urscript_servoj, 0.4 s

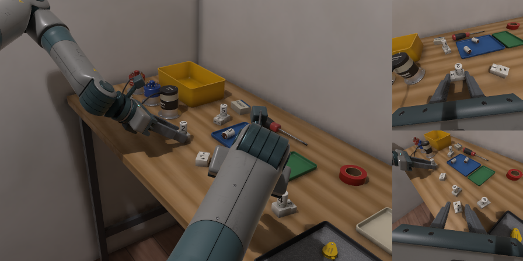R joints 73 -1 -70 73 -93 65 -11, 618 272 888, -6 67 -74, 97 -14 -21, 45. L joints 63 98 -98 137 5 -64 -76, 454 595 821, 68 43 -59, 53 -85 0, 44. Torso joints 613. Camera 584 -402 1392, -7 87 -49, 100 8 1
servoj([1.2796, -0.0187, -1.2264, 1.2787, -1.6270, 1.1410, -0.1846]) # right
rq_move(165) # right
servoj([1.0976, 1.7137, -1.7153, 2.3901, 0.0862, -1.1243, -1.3185]) # left
rq_move(167) # left
set_torso([0.613])

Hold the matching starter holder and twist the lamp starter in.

servoj([1.2632, -0.0446, -1.2386, 1.2002, -1.5782, 1.1729, -0.5813]) # right
servoj([1.0961, 1.7111, -1.7159, 2.3889, 0.0832, -1.1253, -1.3172]) # left
rq_move(187) # left
